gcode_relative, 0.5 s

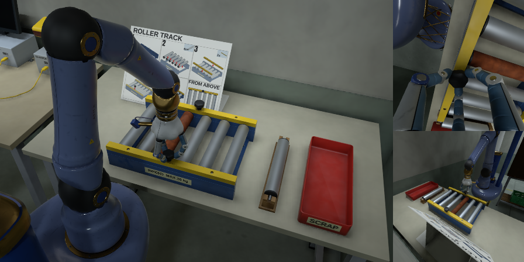R 345 -75 112, -1 0 -100, 98 -22 -1, 28, tips 0 -22 146, 19 11 146, -19 12 146. Base. Camera -332 -387 841, 72 24 -65, 33 -94 2

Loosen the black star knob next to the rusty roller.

G91 G1 X0.3 Y0.8 Z0.2 A0.0 B-0.5 C59.7 S13.4
